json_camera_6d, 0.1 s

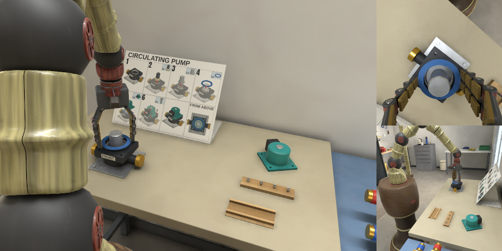R -234 41 982, -5 87 49, -94 13 -32, 92. Base. Camera 618, 4 -87 -49
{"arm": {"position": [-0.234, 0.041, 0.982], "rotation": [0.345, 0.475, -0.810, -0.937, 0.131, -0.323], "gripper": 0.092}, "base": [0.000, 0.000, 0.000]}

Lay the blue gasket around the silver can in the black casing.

{"arm": {"position": [-0.233, 0.043, 0.983], "rotation": [0.346, 0.474, -0.810, -0.937, 0.131, -0.323], "gripper": 0.083}, "base": [0.000, 0.000, 0.000]}
